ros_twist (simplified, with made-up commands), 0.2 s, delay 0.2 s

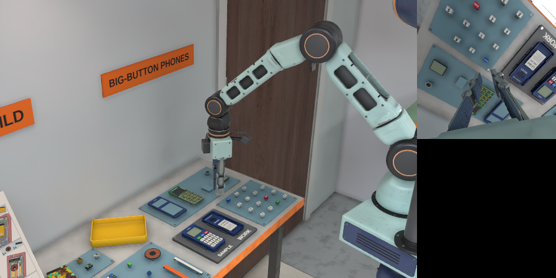R 521 203 63, 0 0 -100, -88 48 0, 26. Base. Camera -467 1121 898, 67 -59 -44, -66 -75 0

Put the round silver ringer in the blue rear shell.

twist: {linear: {x: 0.119, y: -0.070, z: -0.005}, angular: {x: 0.03, y: -0.01, z: -0.69}}
gripper: {position: 0.026}
cmd_vel: {linear: {x: 0.000, y: 0.000}, angular: {z: 0.00}}
